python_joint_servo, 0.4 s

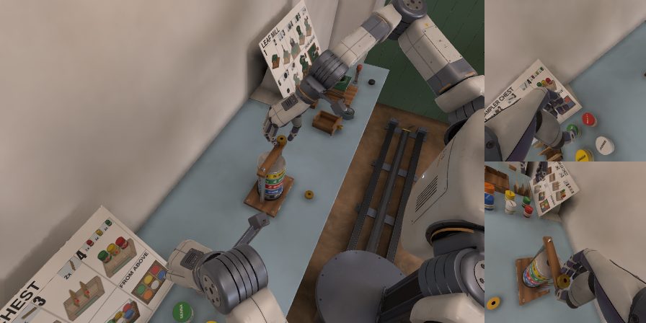R joints 115 34 -101 113 -92 55 -143, 497 -11 1061, 0 -1 -100, 70 72 0, 30, tips 15 24 124, 21 69 125, 4 70 126, -13 70 122, -28 72 110. L joints 104 86 -85 115 82 -74 28, 489 403 1067, 0 0 -100, -100 5 0, 41, tips 15 -19 124, 21 -74 125, 4 -75 125, -13 -75 122, -28 -77 110. Torso joints 655. Base. Camera 311 505 1657, 33 -52 -79, -87 -50 -3
right.servo_j([2.003, 0.595, -1.760, 1.964, -1.600, 0.956, -2.489])
right.gripper.move(0.030)
right.move_thumb(0.015, 0.024, 0.124)
right.move_index(0.021, 0.069, 0.125)
right.move_middle(0.004, 0.070, 0.126)
right.move_ring(-0.013, 0.070, 0.122)
right.move_little(-0.028, 0.072, 0.110)
left.servo_j([1.816, 1.497, -1.487, 2.008, 1.433, -1.287, 0.488])
left.gripper.move(0.041)
left.move_thumb(0.015, -0.019, 0.124)
left.move_index(0.021, -0.074, 0.125)
left.move_middle(0.004, -0.075, 0.125)
left.move_ring(-0.013, -0.075, 0.122)
left.move_little(-0.028, -0.077, 0.110)
torso.move(0.655)
base.move(0.000, 0.000, 0.000)

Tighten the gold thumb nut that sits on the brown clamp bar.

right.servo_j([1.974, 0.609, -1.737, 1.939, -1.533, 0.934, -2.639])
right.gripper.move(0.007)
right.move_thumb(0.016, 0.037, 0.122)
right.move_index(0.021, 0.062, 0.124)
right.move_middle(0.004, 0.063, 0.125)
right.move_ring(-0.013, 0.062, 0.122)
right.move_little(-0.028, 0.064, 0.110)
left.servo_j([1.817, 1.499, -1.487, 2.009, 1.433, -1.287, 0.487])
left.gripper.move(0.040)
left.move_little(-0.028, -0.077, 0.109)
